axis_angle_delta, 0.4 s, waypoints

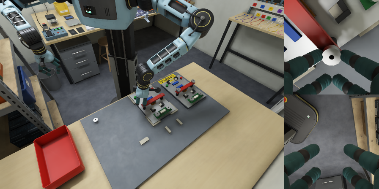R 324 -256 192, -7 -6 -100, 61 -79 0, 31, tips 19 -23 131, 19 24 131, -19 24 131, -19 -23 131. L 331 281 86, 2 -8 -100, 98 20 0, 19, tips 19 17 131, 19 -18 131, -19 -8 127, -19 9 127. Base. Camera 810 428 716, -64 -19 -75, -27 96 -1

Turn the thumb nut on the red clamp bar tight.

right position: 0.0 0.0 0.0; gripper: 3.1; thumb: 0.0 -0.1 0.0; index: 0.0 0.0 0.0; middle: 0.0 0.0 0.0; ring: 0.0 0.1 0.0
left position: -1.7 0.5 0.1; rotation: 0.00 0.00 -1.00 58.8; gripper: 0.5; thumb: 0.1 -1.0 -0.3; index: 0.0 1.3 -0.4; middle: 0.0 0.3 -0.1; ring: 0.0 -0.3 0.0
